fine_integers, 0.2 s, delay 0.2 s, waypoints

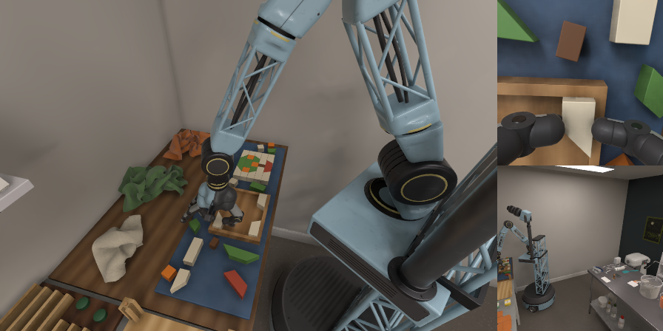R 414 367 45, 3 3 -100, 82 58 5, 22, tips 0 -25 158, 30 109 168, 0 20 160, -30 110 168. Camera 16 606 687, 56 -51 -65, -66 -75 3
41448,36748,4493,14355,27745,669,2211,0,-2538,15804,3034,10930,16812,0,2003,16018,-3034,10963,16839

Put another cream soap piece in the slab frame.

41443,36747,4488,14350,27750,675,3000,0,-2721,15806,3034,12080,15995,0,2575,16020,-3034,12072,16027
